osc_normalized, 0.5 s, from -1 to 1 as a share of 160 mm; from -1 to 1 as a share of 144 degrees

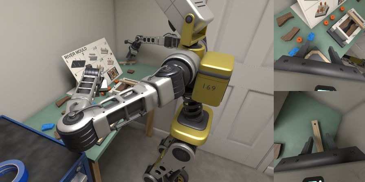R 635 -486 55, 51 8 -86, 58 -77 27, 43. L 427 156 135, 38 -45 -81, -77 -64 0, 65. Base. Camera -71 671 614, 39 -74 -55, -88 -48 2

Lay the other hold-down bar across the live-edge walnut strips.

[0.001, -0.007, -0.029, 0.000, -0.001, 0.001, 0.22, 0.000, 0.000, 0.000, 0.000, 0.000, 0.000, -0.18, 0.000, 0.000, 0.000]
